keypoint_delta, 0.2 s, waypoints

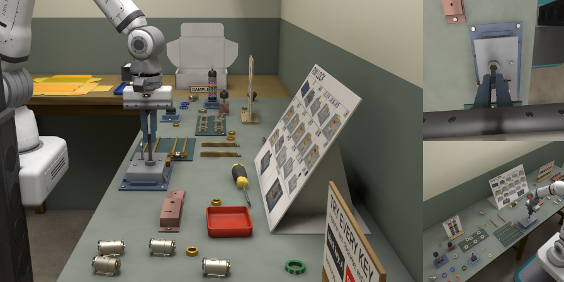R -149 344 1163, 0 100 1, -100 0 -1, 7. Base. Camera 452, 0 29 96, 100 0 0

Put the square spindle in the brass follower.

R500512500493500500507500500
